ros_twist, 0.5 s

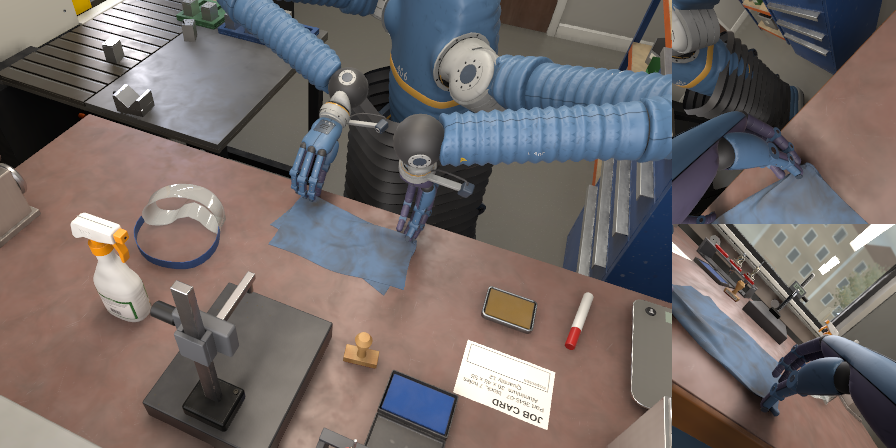R 504 352 34, 33 30 -89, 66 60 45, 30, tips 15 18 145, 23 64 142, 6 62 142, -11 63 138. L 360 524 32, 25 23 -94, 70 63 34, 0, tips 15 -31 144, 22 -43 142, 7 -43 143, -10 -41 138. Camera 782 1090 769, -28 -63 -73, -93 37 4

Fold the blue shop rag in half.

right_twist: {linear: {x: -0.003, y: -0.005, z: 0.040}, angular: {x: -0.03, y: 0.06, z: -0.09}}
right_gripper: {position: 0.040}
right_thumb: {thumb_x: 0.001, thumb_y: 0.002, thumb_z: -0.002}
right_index: {index_x: 0.001, index_y: -0.003, index_z: 0.001}
right_middle: {middle_x: 0.000, middle_y: 0.000, middle_z: 0.000}
right_ring: {ring_x: 0.001, ring_y: -0.002, ring_z: -0.002}
left_twist: {linear: {x: 0.000, y: 0.000, z: 0.000}, angular: {x: 0.00, y: 0.00, z: 0.00}}
left_gripper: {position: 0.000}
left_thumb: {thumb_x: 0.000, thumb_y: 0.000, thumb_z: 0.000}
left_index: {index_x: 0.000, index_y: 0.000, index_z: 0.000}
left_middle: {middle_x: 0.000, middle_y: 0.000, middle_z: 0.000}
left_ring: {ring_x: 0.000, ring_y: 0.000, ring_z: 0.000}
